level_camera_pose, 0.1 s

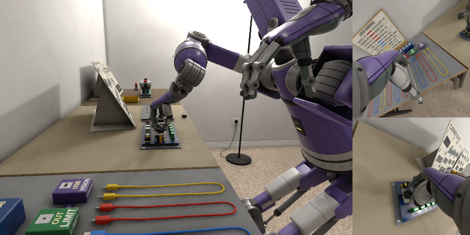R -50 249 772, 0 100 1, -86 -1 51, 7, tips 6 36 122, 24 62 125, 5 54 122, -10 43 56. L 179 57 396, 0 100 0, 99 0 11, 96, tips 15 12 123, 21 -106 124, 4 -106 125, -13 -107 122. Base. Camera 317, 0 26 96, 100 -1 0
R487562443500600501414499551007t500500500i500500500m500500500r500500500 L545514349500600500599500511096t500500500i500500500m500500500r500500500 B500500500

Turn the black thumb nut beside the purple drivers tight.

R487562442500600500414500551000t510517493i497490497m501498499r500499503 L544514349500600500599500511096
